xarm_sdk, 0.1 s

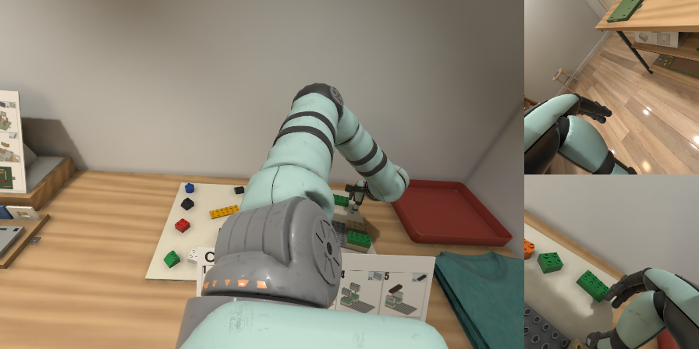R -225 -691 892, 12 -2 -99, -16 -99 0, 43, tips 13 12 104, 20 67 105, 5 67 105. L 306 152 921, -5 0 -100, -100 0 5, 81, tips 13 10 103, 18 -89 104, 3 -89 105. Base. Head -84 38. Camera 33 -88 1446, 4 -78 -62, -99 -11 6
right.set_servo_cartesian([-224.6, -691.5, 891.8, 180.0, -6.8, -9.0])
right.set_gripper_position(452)
right.move_thumb(12.9, 11.7, 104.2)
right.move_index(20.0, 67.3, 105.0)
right.move_middle(5.0, 67.1, 104.5)
left.set_servo_cartesian([305.8, 152.3, 921.3, 177.1, 0.0, -90.0])
left.set_gripper_position(850)
left.move_thumb(12.7, 10.3, 103.3)
left.move_index(17.8, -89.0, 104.3)
left.move_middle(3.5, -89.5, 105.3)
base.move(0.0, 0.0, 0.0)
head.move(-83.9, 38.1)

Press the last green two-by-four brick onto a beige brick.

right.set_servo_cartesian([-217.3, -747.2, 884.9, 179.9, -2.4, -9.5])
right.set_gripper_position(455)
right.move_thumb(12.9, 12.1, 104.1)
right.move_index(20.0, 67.5, 105.0)
right.move_middle(5.0, 67.0, 105.5)
left.set_servo_cartesian([305.7, 152.2, 921.4, 177.0, -0.1, -90.0])
base.move(0.0, -0.2, 0.0)
